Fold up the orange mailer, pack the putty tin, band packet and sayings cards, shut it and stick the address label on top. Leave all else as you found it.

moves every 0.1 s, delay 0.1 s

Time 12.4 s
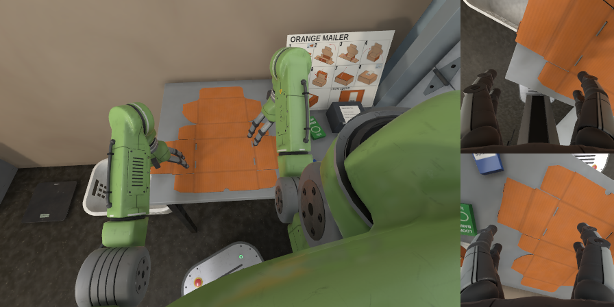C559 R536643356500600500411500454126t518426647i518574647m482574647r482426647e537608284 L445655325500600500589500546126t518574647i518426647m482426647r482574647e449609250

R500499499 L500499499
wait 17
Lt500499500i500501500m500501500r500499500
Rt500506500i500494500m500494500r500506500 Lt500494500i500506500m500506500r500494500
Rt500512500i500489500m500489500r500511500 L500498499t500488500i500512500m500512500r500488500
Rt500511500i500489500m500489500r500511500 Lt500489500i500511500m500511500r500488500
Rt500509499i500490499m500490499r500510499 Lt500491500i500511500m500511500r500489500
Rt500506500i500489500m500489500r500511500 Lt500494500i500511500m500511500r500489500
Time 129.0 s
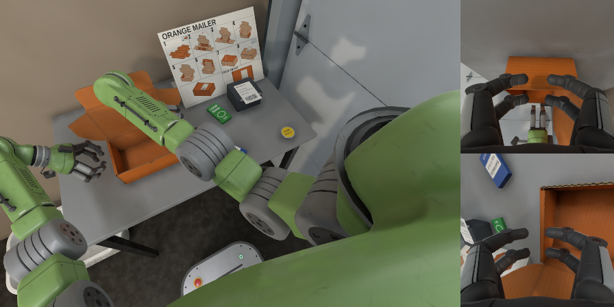C559 R451652366538591520419542459023t518480631i518520631m482520630r482480630e488594306 L393657335557576529454500589026t518521631i518479630m482479630r482521630e411613261

hold
hold
R503498500
hold
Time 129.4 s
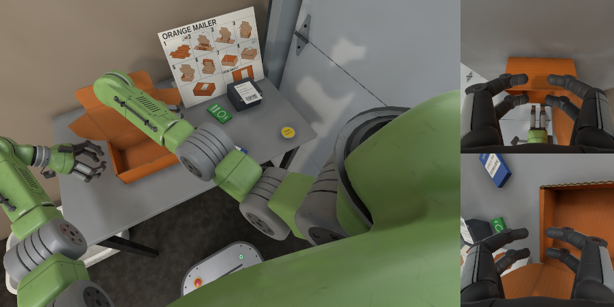C560 R451652366538591520419542459023t518480631i518520631m482520630r482480630e488594306 L393657334557576529454500589026t518521631i518479630m482479630r482521630e411613261

hold
hold
R501501499t500505500i500496500m500496500r500504500
R502503499i500495500m500495500r500505500
R503504499t500505500i500495500m500495500
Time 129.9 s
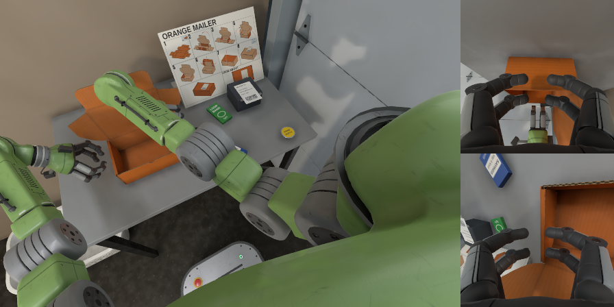C560 R451652367537591520419542459022t518481631i518519631m482519631r482481630e488594306 L393657334557576529454500589026t518521631i518479630m482479630r482521630e411613261

R503505500t500503500i500495500m500495500r500505500
R502507500t500502500i500495500m500495500r500505500
R502510499t500503500i500495500m500495500r500505500
R502511499t500503500i500495500m500495500r500505500
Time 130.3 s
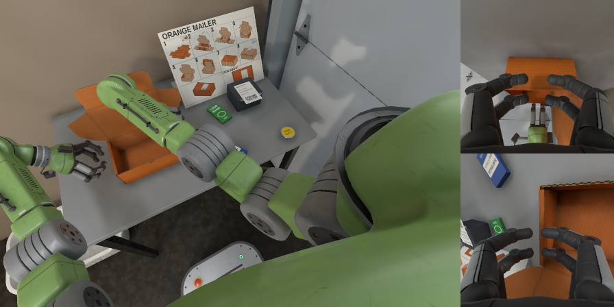C560 R451655367538591520419542459009t518487631i518512631m482512631r482488630e489596306 L393657334557576529454500589026t518521631i518479630m482479630r482521630e411613261

R502511499t500504500i500495500m500495500r500505500
R501510500t500504500i500495500m500495500r500505500
R501510499t500504500i500496501m500495500r500505500
R502513499t500499500i500501502m500500501r500501500
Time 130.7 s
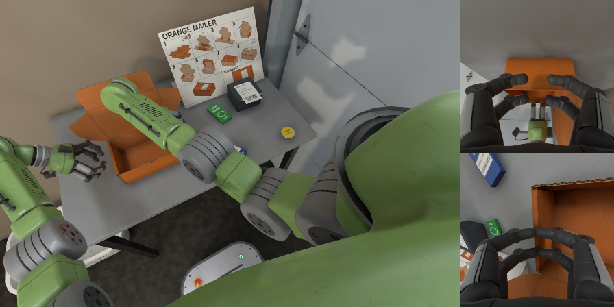C559 R452658367538590520419543459000t518491631i518505629m482507630r482492630e489597306 L393657335557576529454500589026t518521631i518479630m482479630r482521630e411613261

R503517499499501500500t500503497i500497498m500496497r500506496
R503518499
Rr500507498
R504515499t500504500
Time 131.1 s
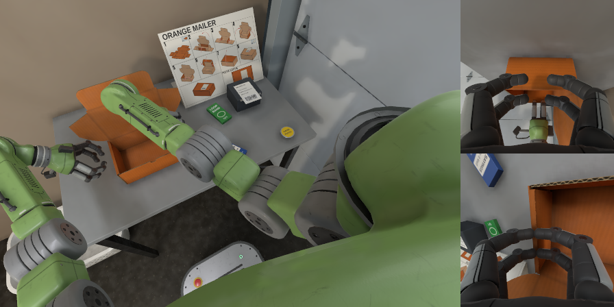C559 R450659368538590520419543460000t518489629i518503628m482506629r482491628e487597308 L393657335557576529454500589026t518521631i518479630m482479630r482521630e411614262

hold
R504513499i500499501r500505500
R503507498t500500501i500504502m500502500r500500501
R503500498t500493503i500513503m500511502r500492502
